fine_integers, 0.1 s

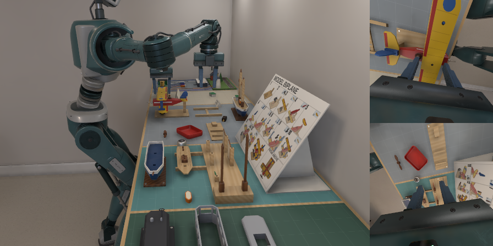R 372 -355 233, -2 1 -100, 95 -30 -3, 40. L 296 28 124, -1 0 -100, -95 31 1, 60. Base. Camera -113 -1417 500, 32 88 -34, 94 -35 -2
37223,-35536,23254,-25128,-18507,243,4044,29621,2831,12373,18422,-25365,-50,5959,0,0,0

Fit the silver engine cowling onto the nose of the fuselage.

37229,-35531,23258,-25128,-18508,242,4044,29624,2828,12783,18423,-25367,-52,5959,4,1,4
